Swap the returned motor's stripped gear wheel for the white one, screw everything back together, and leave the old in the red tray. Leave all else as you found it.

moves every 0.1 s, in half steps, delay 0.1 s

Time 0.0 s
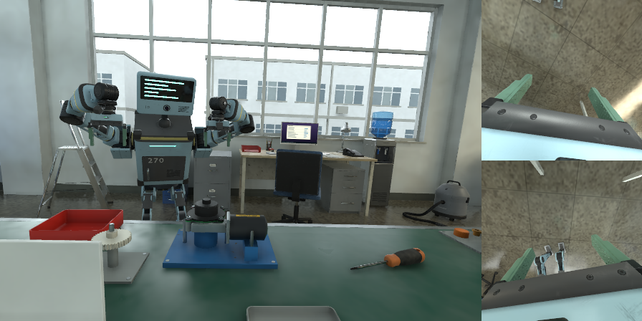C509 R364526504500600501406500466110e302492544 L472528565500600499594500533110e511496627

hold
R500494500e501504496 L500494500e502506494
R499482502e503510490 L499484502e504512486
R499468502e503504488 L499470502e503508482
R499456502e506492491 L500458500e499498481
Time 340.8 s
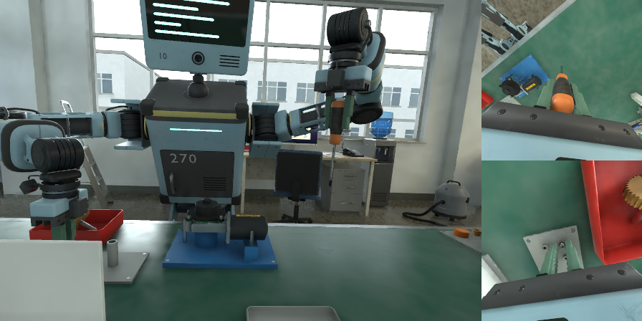C509 R409573374500600500496500600016e344506414 L558498392500600500572500431029e600478447

R500500500
hold
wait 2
R500500500500500500484
hold
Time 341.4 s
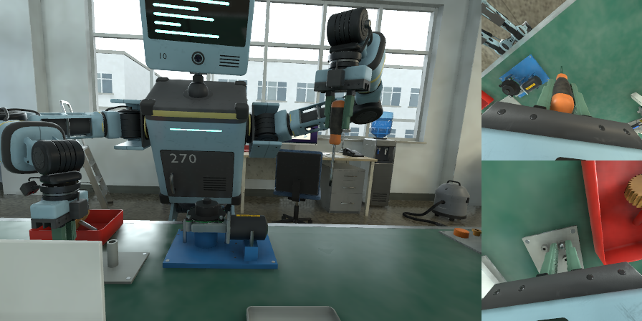C509 R409573374500600500496500600009e344506414 L558498392500600500572500431029e600478447

hold
hold
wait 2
R499466502
R503430503
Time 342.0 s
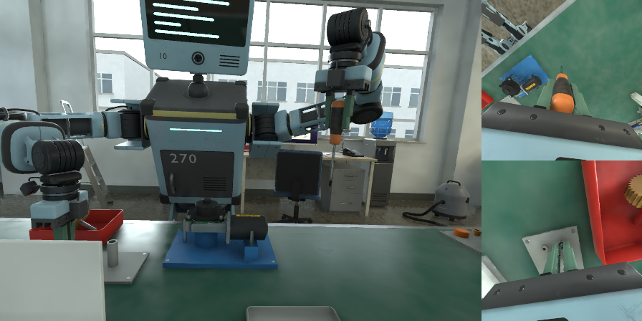C509 R408572374500600500496500600008e344506414 L558498392500600500572500431029e600478447

R518404509e506456493
R535398517e514450487
R559408528
R579430538
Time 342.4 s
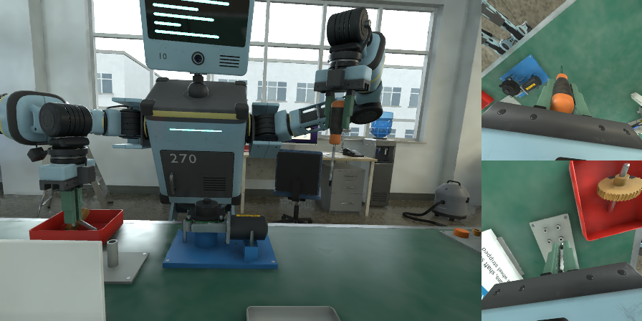C509 R416549377500600500496500600008e346496411 L558498392500600500572500431029e600478447

R595462546
R605484551
R608496552e583484452
R606500551
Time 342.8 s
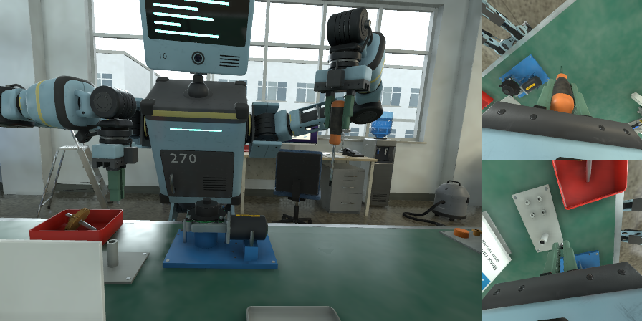C509 R435544387500600500496500600008e357493403 L558498392500600500572500431029e600478447

R606502551
R606502551
R606506551500502500500
R599512549e605496480
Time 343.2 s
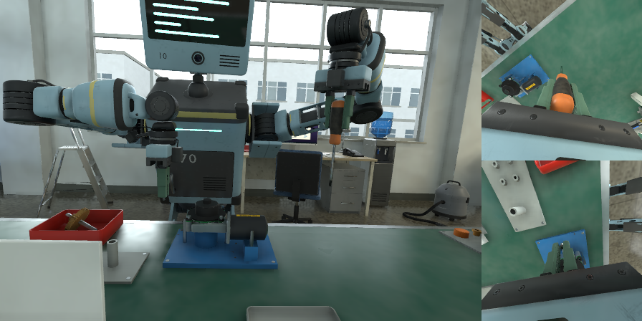C509 R461545399500600500497500600008e385491393 L558498392500600500572500431029e600478447

R573522536e575502489
R542528520
R517520507
R504508501
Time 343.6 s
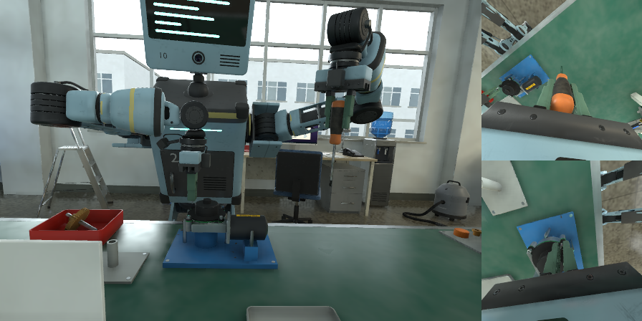C509 R472549405500600500497500600008e396491391 L558498392500600500572500431029e600478447

hold
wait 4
R500502500
R499506502498498499500
R499510502
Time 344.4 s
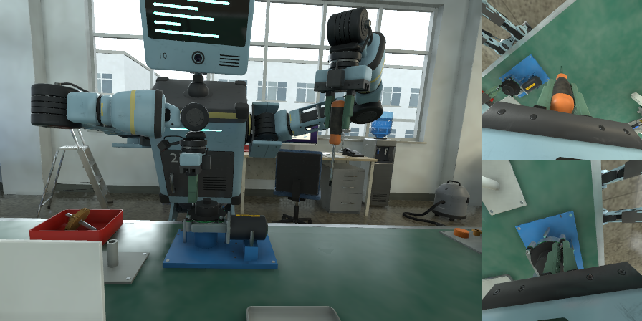C509 R473550405500600500497500600008e397492391 L558498392500600500572500431029e600478447

R500510500500500500500
R501510498
R500510500
R500500500
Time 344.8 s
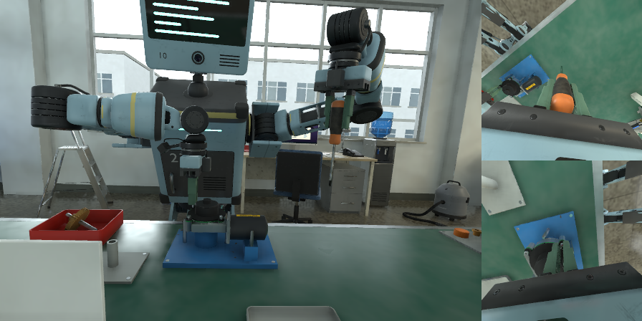C509 R472551405500600500496500600008e397493391 L558498392500600500572500431029e600478447

hold
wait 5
R500502500
hold
R500504500
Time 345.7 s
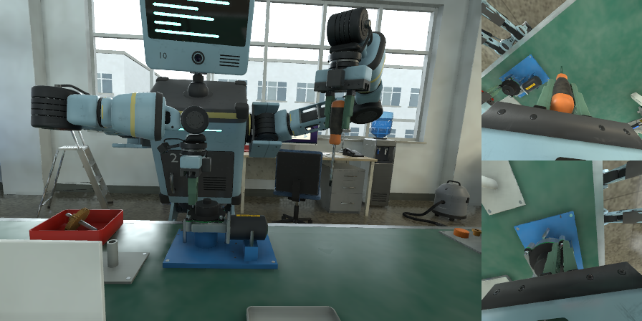C509 R473551405500600500496500600008e397493391 L558498392500600500572500431029e600478447

hold
hold
hold
R500502500
hold
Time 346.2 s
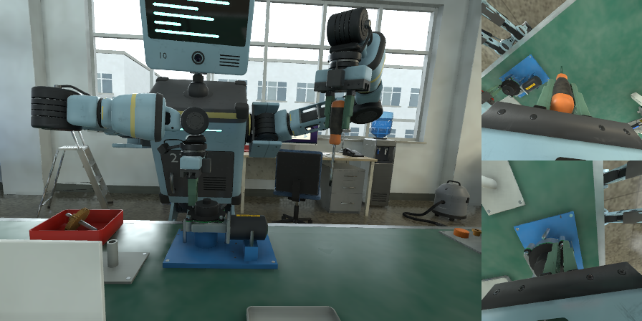C509 R473552405500600500496500600008e397493391 L558498392500600500572500431029e600478447

R500504500
hold
R500504500
hold
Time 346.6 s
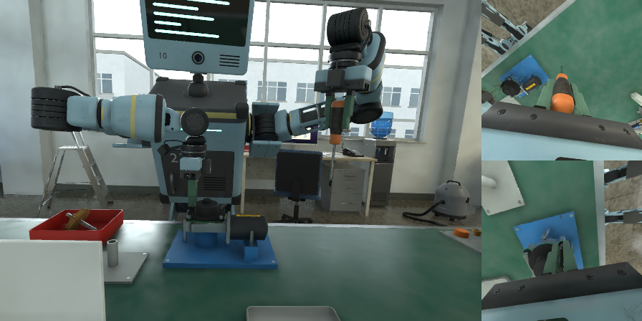C509 R473553405500600500496500600008e397494391 L558498392500600500572500431029e600478447

R500504500
hold
R500504500
hold
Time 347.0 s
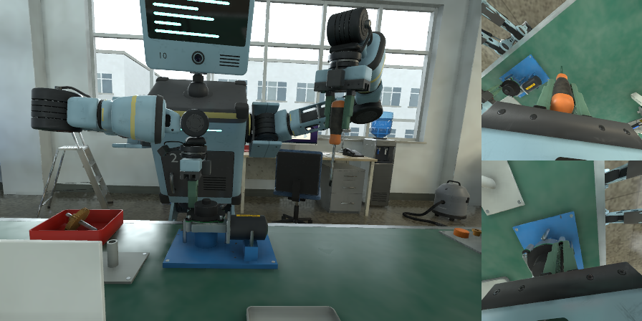C509 R473553405500600500496500600008e397494391 L558498392500600500572500431029e600478447

R500502500
R500504500
hold
hold
R500502500
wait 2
R501502498
hold
R498504499
R498504501
hold
R499502502
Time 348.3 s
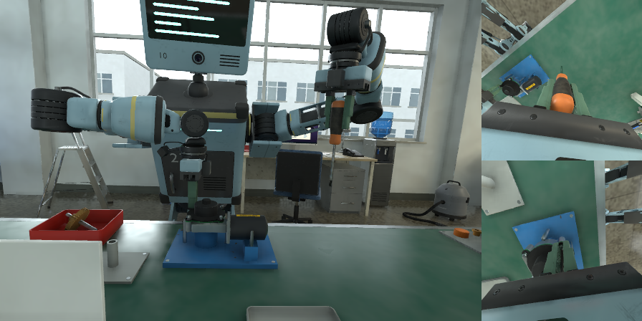C509 R473553405500600500496500600008e397494391 L558498392500600500572500431029e600478447

hold
R501502502
R501504502
R502504501
R502502499
R503502497
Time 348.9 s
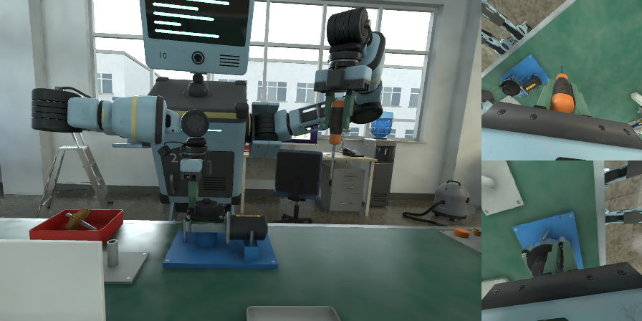C509 R473553405500600500497500600008e397494391 L558498392500600500572500431029e600478447

R502502494
hold
R500504494
R500502492
R500502494
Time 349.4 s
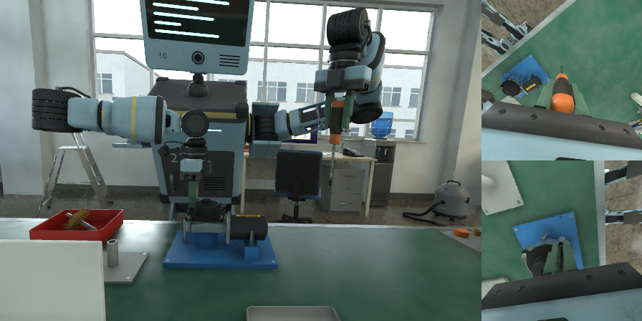C509 R473553405500600500496500600008e397494391 L558498393500600500572500431029e600478447

R499502496
R499502498
R498504499
R498502501
hold
